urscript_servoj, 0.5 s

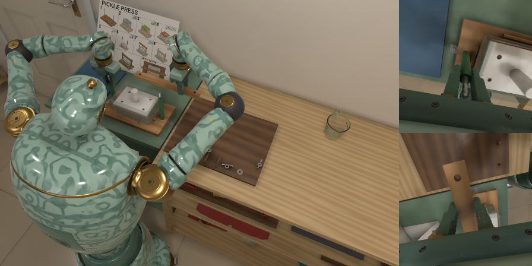R joints 125 26 -97 88 -107 117 111, 514 -114 220, -1 -1 -100, -100 -3 1, 29. L joints 116 48 -97 109 -115 111 26, 477 216 135, 0 0 -100, 3 -100 0, 19. Torso joints 260. Base. Camera -258 -526 1123, 54 24 -81, 43 -90 2
servoj([2.1853, 0.4526, -1.6926, 1.5422, -1.8708, 2.0367, 1.9439]) # right
rq_move(187) # right
servoj([2.0218, 0.8320, -1.6876, 1.9051, -2.0107, 1.9369, 0.4610]) # left
rq_move(211) # left
set_torso([0.260])
set_base([0.000, 0.000, 0.0000])

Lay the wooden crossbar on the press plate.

servoj([2.1867, 0.4535, -1.6910, 1.5428, -1.8697, 2.0372, 1.9440]) # right
rq_move(211) # right
servoj([2.0186, 0.8296, -1.6930, 1.9042, -2.0123, 1.9383, 0.4607]) # left
rq_move(177) # left
